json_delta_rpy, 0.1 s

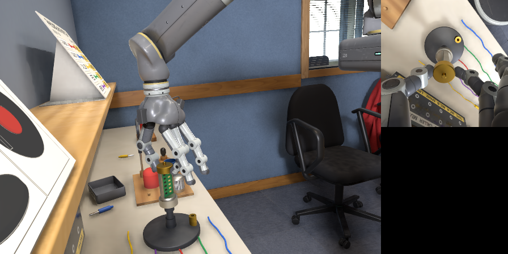R 642 23 190, 0 0 -100, -80 60 0, 34, tips 0 -31 175, 30 95 176, 0 27 177, -30 94 177. Base. Camera 587 650 430, -2 -97 -23, -100 4 -8

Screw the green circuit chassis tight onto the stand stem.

{"arm": {"grip": 0.24, "thumb": {"thumb_x": 0.0, "thumb_y": -1.7, "thumb_z": 0.4}, "middle": {"middle_x": 0.0, "middle_y": 1.3, "middle_z": 0.3}}}
